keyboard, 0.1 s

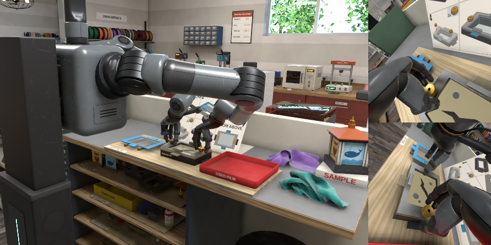R 84 406 1204, -2 100 0, -54 -1 84, 38, tips 16 20 124, 26 74 124, 6 74 124, -13 40 66. L -44 406 1300, 0 100 1, 48 1 -88, 38, tips 17 -20 123, 26 -74 124, 6 -74 125, -13 -40 67. Base. Camera 473, 1 24 97, 100 -2 0

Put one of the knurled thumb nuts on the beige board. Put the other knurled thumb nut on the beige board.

R> x4 thumb 0 4 0 index -1 -3 0 middle 0 -4 0 L> x3 thumb 0 -3 0 index -1 4 0 middle 0 4 1
